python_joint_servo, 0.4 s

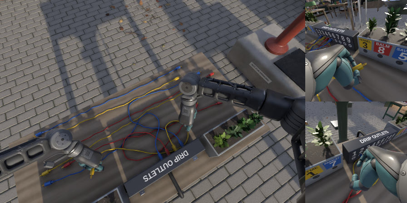R joints 57 46 -84 97 92 -95 -86, 368 -236 104, -7 -38 -92, -81 56 -17, 15, tips 17 26 106, 17 68 108, 6 44 74, -10 40 66. L joints 70 64 -114 111 111 -60 -72, 251 247 72, -36 18 -92, 36 93 4, 3, tips 18 -34 106, 18 -57 108, 6 -45 63, -10 -42 56. Torso joints 453. Base. Camera 218 -11 793, 39 -8 -92, -19 -98 0
right.servo_j([1.003, 0.808, -1.466, 1.700, 1.608, -1.653, -1.506])
right.gripper.move(0.015)
right.move_thumb(0.017, 0.026, 0.106)
right.move_index(0.017, 0.068, 0.108)
right.move_middle(0.006, 0.044, 0.074)
right.move_ring(-0.010, 0.040, 0.066)
left.servo_j([1.230, 1.118, -1.990, 1.936, 1.945, -1.054, -1.255])
left.gripper.move(0.003)
left.move_thumb(0.018, -0.034, 0.106)
left.move_index(0.018, -0.057, 0.108)
left.move_middle(0.006, -0.045, 0.063)
left.move_ring(-0.010, -0.042, 0.056)
torso.move(0.453)
base.move(0.000, 0.000, 0.000)

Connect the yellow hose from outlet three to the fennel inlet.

right.servo_j([1.079, 0.775, -1.574, 1.425, 1.499, -1.808, -2.119])
right.move_thumb(0.017, 0.026, 0.107)
right.move_middle(0.006, 0.044, 0.073)
right.move_ring(-0.010, 0.040, 0.065)
left.servo_j([1.153, 1.234, -1.987, 2.014, 1.974, -0.734, -1.025])
left.gripper.move(0.000)
left.move_thumb(0.020, -0.052, 0.096)
left.move_index(0.022, -0.040, 0.097)
left.move_ring(-0.010, -0.041, 0.057)
